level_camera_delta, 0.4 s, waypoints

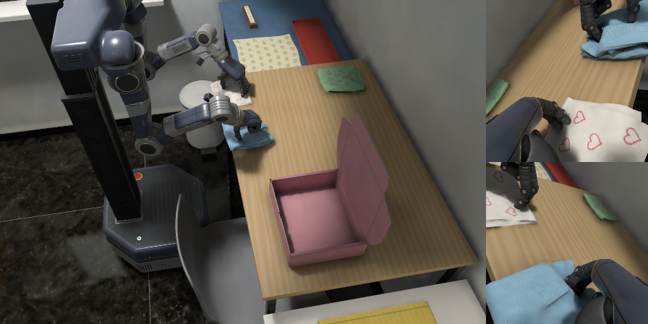R -4 1114 1037, 1 100 1, 75 -1 66, 46, tips 15 17 124, 23 79 126, 6 78 125, -10 40 65, -21 39 58. L -50 1120 1276, 2 100 -1, -88 2 47, 73, tips 15 -2 124, 24 -90 125, 6 -91 126, -10 -40 66, -21 -39 60. Base. Camera 1996, -1 78 63, 100 1 0

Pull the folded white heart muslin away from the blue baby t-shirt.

R500502499500500500546t501474499i500523499m500521500r500500501l500500501 L500502500500500500499t500499500i500501500m500500499r500499499l500500500 B500500500
